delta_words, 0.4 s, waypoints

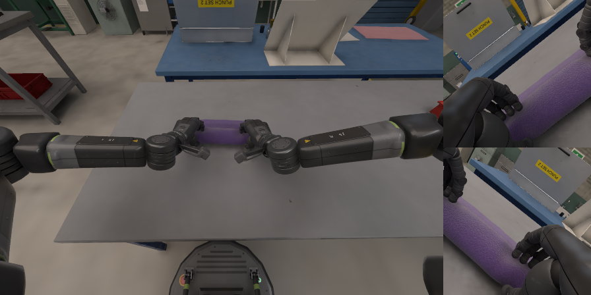R 87 454 382, -15 91 40, -19 -42 89, 41, tips 15 20 124, 21 76 125, 4 75 125, -13 74 121, -28 77 110. L -86 453 392, 15 90 40, -19 42 -89, 41, tips 15 -19 124, 21 -75 125, 4 -76 125, -12 -75 121, -28 -77 110. Base. Head 0 46. Camera 482, 0 80 60, 100 0 0

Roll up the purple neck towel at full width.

R up 1 away 7 tipnear 4 close 29t500513498i500492500m500494500r500493500l500493500 L up 1 away 6 tipnear 4 close 17t500487498i500507499m500504499r500506500l501505500 B500500500
